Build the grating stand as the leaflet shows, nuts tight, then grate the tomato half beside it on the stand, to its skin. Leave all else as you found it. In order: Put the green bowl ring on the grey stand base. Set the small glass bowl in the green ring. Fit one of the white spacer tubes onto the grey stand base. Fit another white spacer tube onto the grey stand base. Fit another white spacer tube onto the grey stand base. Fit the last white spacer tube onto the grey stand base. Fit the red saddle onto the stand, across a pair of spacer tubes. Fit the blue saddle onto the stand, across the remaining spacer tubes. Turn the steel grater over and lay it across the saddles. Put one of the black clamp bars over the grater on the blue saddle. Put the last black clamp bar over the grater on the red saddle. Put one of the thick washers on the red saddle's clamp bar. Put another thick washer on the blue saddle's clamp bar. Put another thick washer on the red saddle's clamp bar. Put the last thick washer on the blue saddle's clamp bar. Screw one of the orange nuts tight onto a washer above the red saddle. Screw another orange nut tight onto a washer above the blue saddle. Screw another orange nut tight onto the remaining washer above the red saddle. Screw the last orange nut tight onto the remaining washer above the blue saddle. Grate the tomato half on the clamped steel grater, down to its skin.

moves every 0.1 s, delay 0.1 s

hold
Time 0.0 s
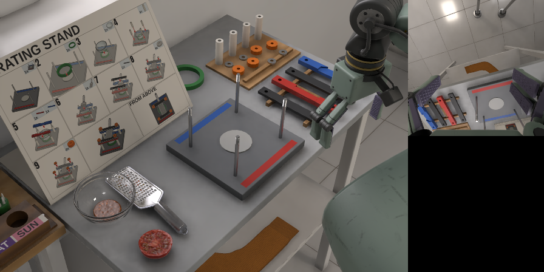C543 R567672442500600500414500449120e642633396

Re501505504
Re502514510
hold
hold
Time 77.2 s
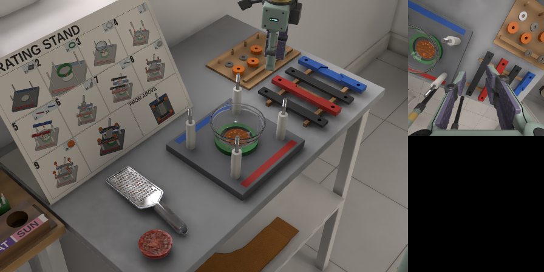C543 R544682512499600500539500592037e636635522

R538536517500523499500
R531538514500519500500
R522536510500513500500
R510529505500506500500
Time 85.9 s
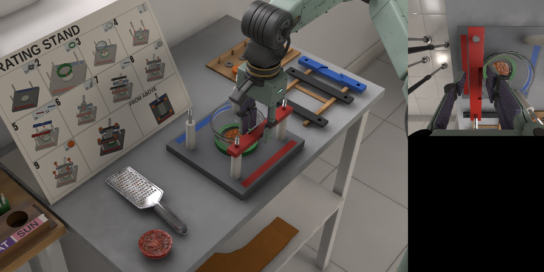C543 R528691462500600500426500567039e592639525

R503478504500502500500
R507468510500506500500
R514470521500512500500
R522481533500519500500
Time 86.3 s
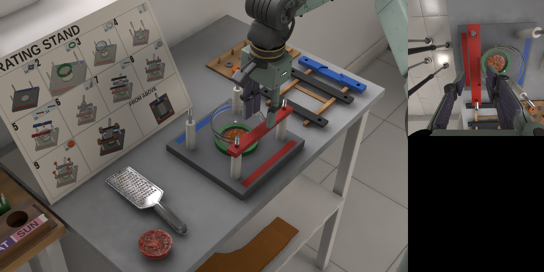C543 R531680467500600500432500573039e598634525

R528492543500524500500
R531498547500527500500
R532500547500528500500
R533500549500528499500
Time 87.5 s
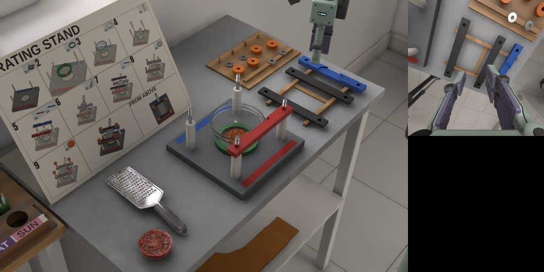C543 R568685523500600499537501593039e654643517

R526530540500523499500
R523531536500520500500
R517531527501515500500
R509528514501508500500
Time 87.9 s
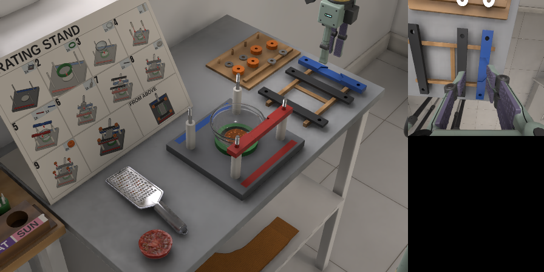C543 R578697539500600499564501577039e663649513

R502521505501503499500
R500510501
R499502500
hold
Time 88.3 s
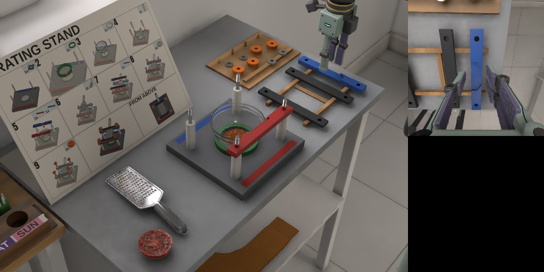C543 R580704541500600500567500574039e665653513

hold
R500500500
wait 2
R500506500
R500512501
R500516501
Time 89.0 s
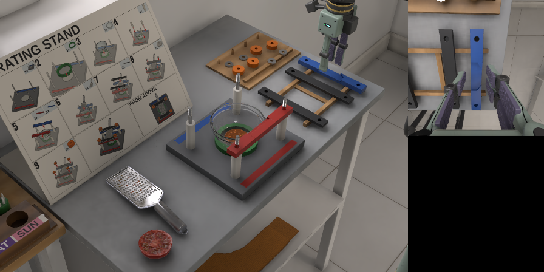C543 R580706541500600500567500574038e665654513

R500516500
R500510500
hold
R500500500
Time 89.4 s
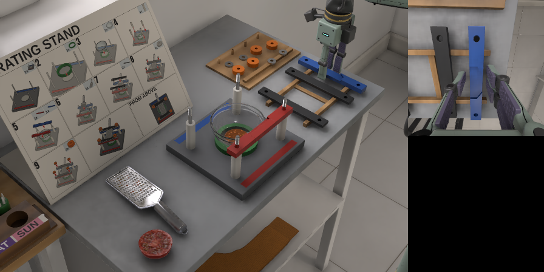C543 R580711542500600500567500574039e665656513

R500500500500500501461
hold
R500500500500500500500
hold
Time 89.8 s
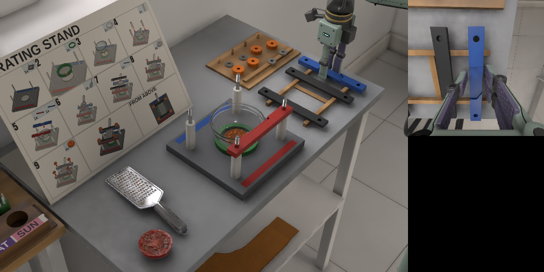C543 R580711542500600500567500574024e665656513

hold
hold
hold
hold
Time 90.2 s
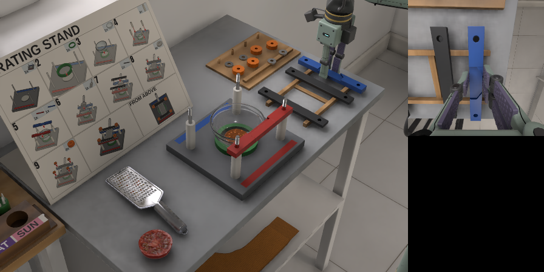C543 R580711542500600500567500574023e665656513

hold
hold
R500493500
R499485499e498496501
R497474498500498500500
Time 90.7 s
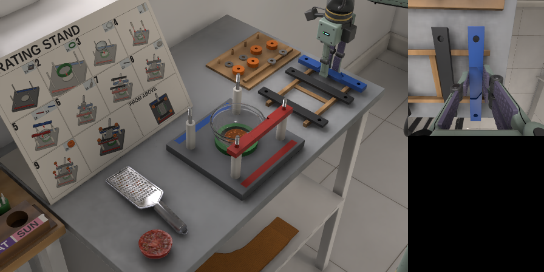C543 R580708542500600500567500574023e665655513

R493466495500496500500
R485460489500491500500
R476460482500486500500
R469465477500482499500
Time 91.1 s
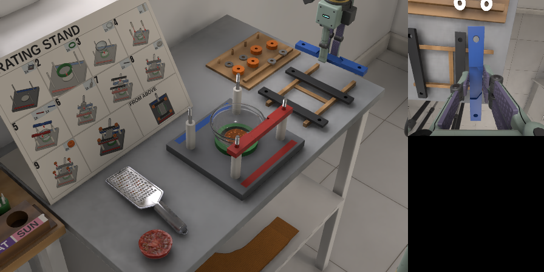C543 R575695538500600500560500580023e662650514

R464470473500479500500
R463475472499478500500
R462478471499477500500
R460481470500476500500
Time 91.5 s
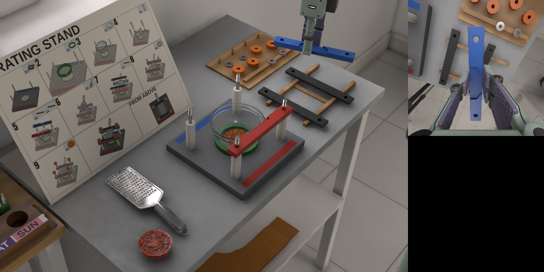C543 R558682525500600500529500596023e646641521

R458485469500475500500
R458490469500475501500
R459494469499475501500
R458497468500475500500
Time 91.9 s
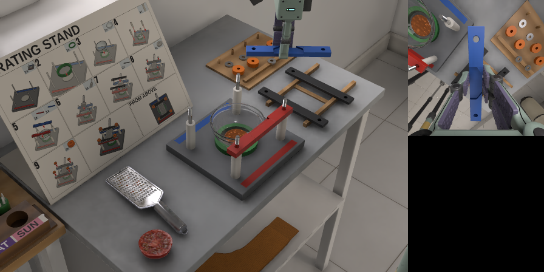C543 R541677512500600500492500600023e627638526

R457499468500475500500
R458500468500475501500
R457500467499474501500
R458500468500475500500
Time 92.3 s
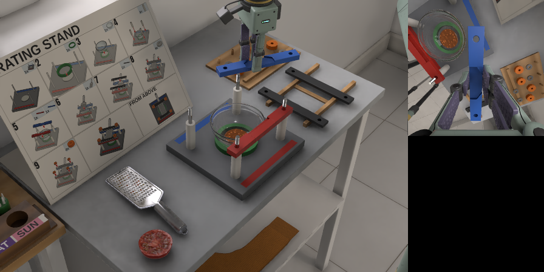C543 R523676498500600500457500590023e606637527

R459500470500476500500e449504495
R465500474500479501500
R471501478500482501500
R479506484500488501500
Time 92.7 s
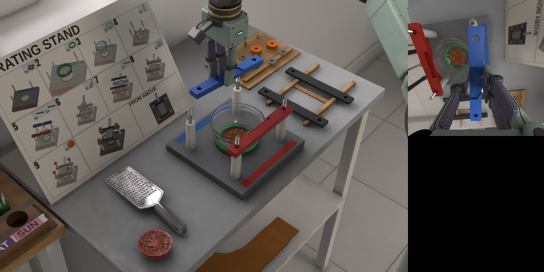C543 R508677487501600500431500572023e587638524

R488510491500493501500
R495508497
R499503499
R500500500500500500500
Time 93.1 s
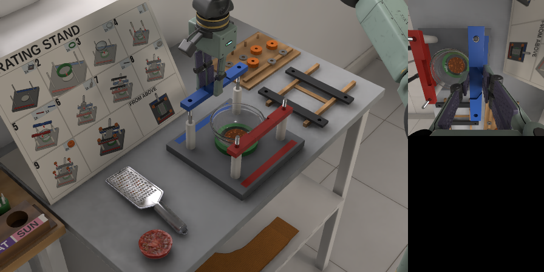C543 R505680484500600500426500567023e583640524

R500500500
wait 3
R500501500
R500503500
R500505500
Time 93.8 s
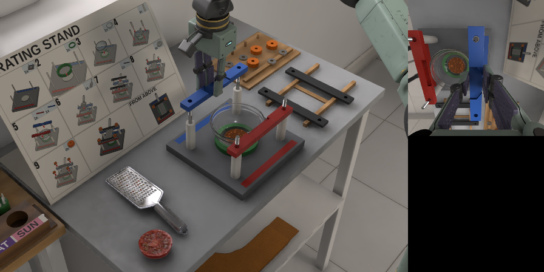C543 R505680484500600500426500567023e583640524

R500505500
R500505500
R500505500
R500505500
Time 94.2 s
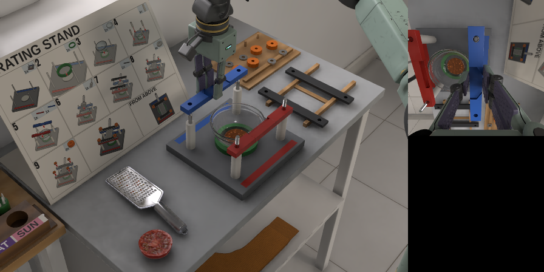C543 R505682484500600500426500567023e583641524

R500506500
R500506500
R500505500
R500505500
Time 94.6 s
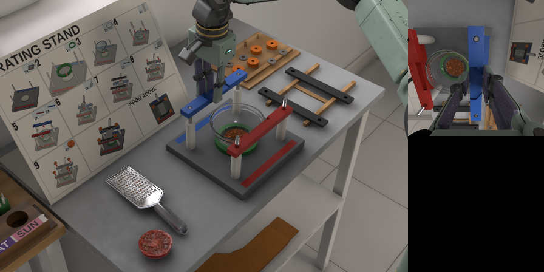C543 R504685484500600500426500567023e583642524

R500505500
R500504500
hold
hold
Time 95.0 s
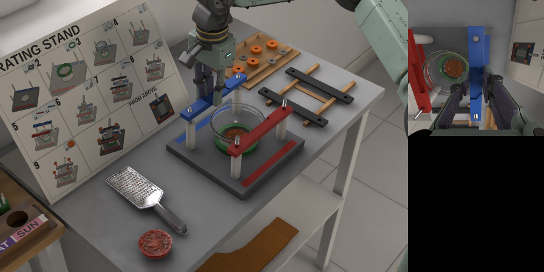C543 R504687484500600500426500567023e583643525

R500500500
hold
R500502500
R500506500
R500508500
R500508500
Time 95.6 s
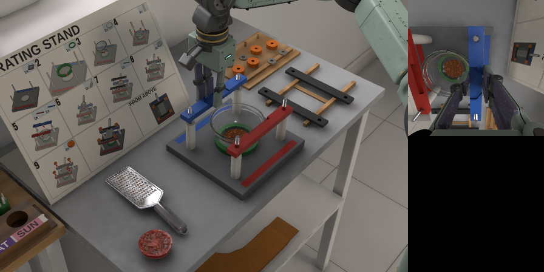C543 R504688484500600500426500567023e583644525

R500506500
R500505500
R500504500
hold
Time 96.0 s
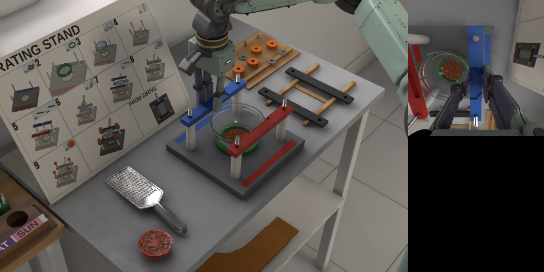C543 R504691484500600500426500567023e583645525

hold
hold
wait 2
R500500500500500500515
hold
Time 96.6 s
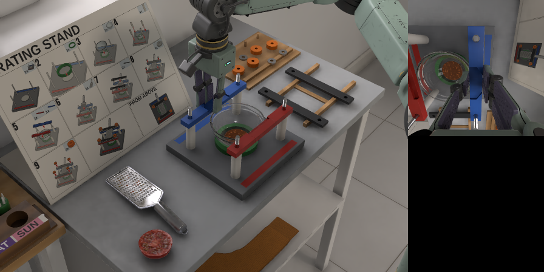C543 R504691484500600500426500567023e584645525

hold
hold
hold
hold
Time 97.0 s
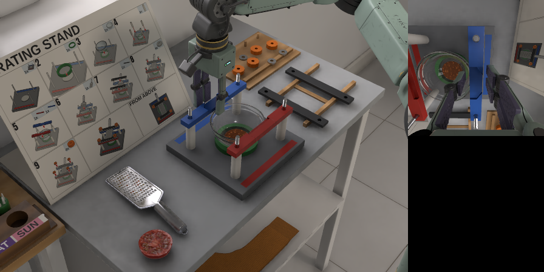C543 R504691484500600500426500567038e584645525

R500496500
R500490500
R499480498500498500500
R499471495501496501500
R497470488502491502497
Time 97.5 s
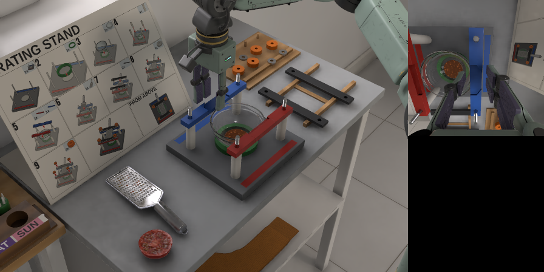C543 R504687484500600500426500567038e583643525

R494478481504484503500
R491490474505479504496
R489497468506474506500
R488499462506470508500
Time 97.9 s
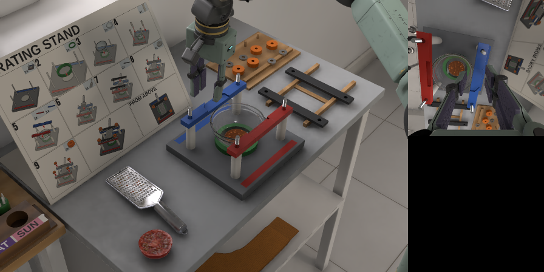C543 R501678475494600505411492546034e577638520

R487500459505467510500
R486502455504464511496
R485506452503461512500
R486512455501464511500e482523498
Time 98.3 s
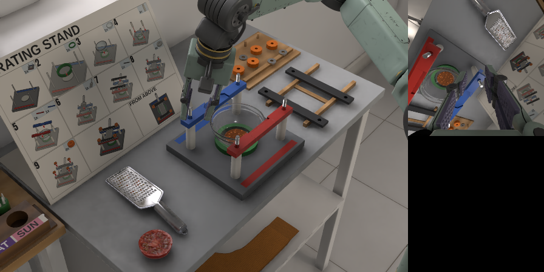C543 R497678459478597506402478503031e571639518

R487518458499466511500
R488523462498470510500
R490524467498474508500
R492523473498478507500
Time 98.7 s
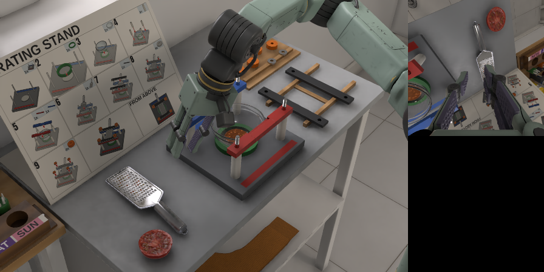C543 R491686439463592490420463454030e563652517

R493520478497482506500
R495516482497486504500
R496511487498490503500
R498507492499494502500
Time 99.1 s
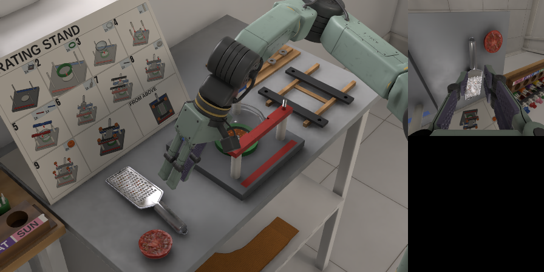C543 R488693430460589478436456437030e561660517

hold
hold
hold
hold
hold
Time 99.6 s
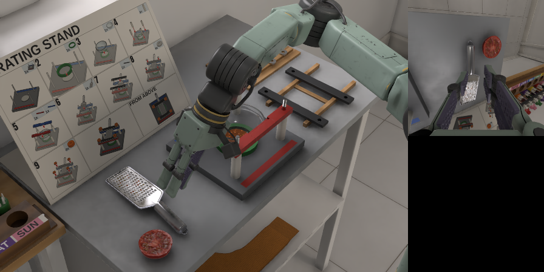C543 R488695429460588476439454435030e561661517

R499505500
R498512499500500499500
R496521499
R495526498501500498500
R494527497
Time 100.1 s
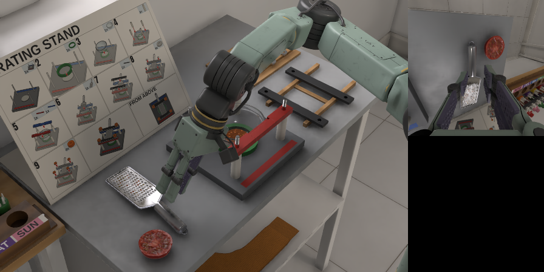C543 R487701429461589476438455435030e560664517

R493524496501501499500
R493519497
R495513498
R498507498
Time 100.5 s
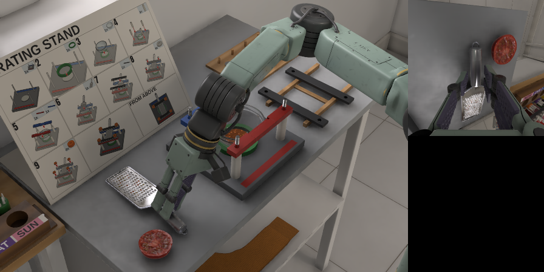C543 R484710428462590478437457435030e558667515

hold
hold
R500499500500500500482
hold
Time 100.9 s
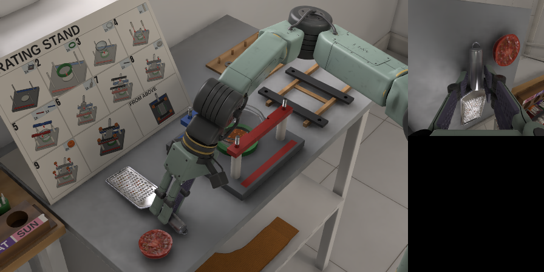C543 R484711427462590478437457435030e557668515

hold
hold
hold
hold
